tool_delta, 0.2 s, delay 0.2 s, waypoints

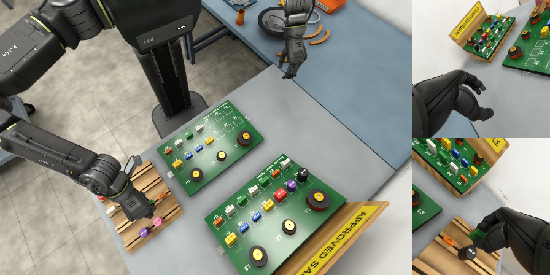R -190 613 7, -1 100 0, 61 0 -79, 7, tips 12 28 104, 20 48 105, 6 48 105, -8 34 49, -18 34 44. L 271 550 465, -1 100 0, -25 0 97, 39, tips 12 -14 105, 20 -65 106, 5 -65 105, -8 -33 56, -18 -32 50. Base. Camera 702, -2 94 35, 100 2 0

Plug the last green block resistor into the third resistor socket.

R616454499500500499493t502517494i499492497m499492497r500501499l500501499 L500500500500500501501t500501500i500500500m500499500l500500500 B500500500
